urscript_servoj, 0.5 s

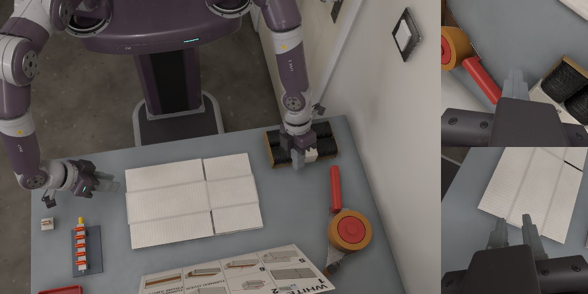R joints 20 62 4 93 -132 -52 -7, 454 -196 112, -5 64 -77, 82 47 34, 25. L joints 19 5 95 49 -137 -7 51, 478 311 97, 44 7 -89, -83 -36 -44, 0. Torso joints 791. Base. Camera 895 4 1205, -41 9 -91, 18 98 1
servoj([0.3560, 1.0741, 0.0729, 1.6193, -2.3078, -0.9085, -0.1232]) # right
rq_move(188) # right
servoj([0.3257, 0.0926, 1.6522, 0.8518, -2.3837, -0.1159, 0.8930]) # left
rq_move(255) # left
set_torso([0.791])
set_base([0.000, 0.000, 0.0000])

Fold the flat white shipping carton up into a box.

servoj([0.3021, 1.1231, 0.0891, 1.5039, -2.3427, -0.8327, -0.7056]) # right
servoj([0.3557, 0.2082, 1.5532, 0.8106, -2.3243, -0.2906, 0.1346]) # left
set_torso([0.792])
set_base([0.000, 0.000, -0.0001])
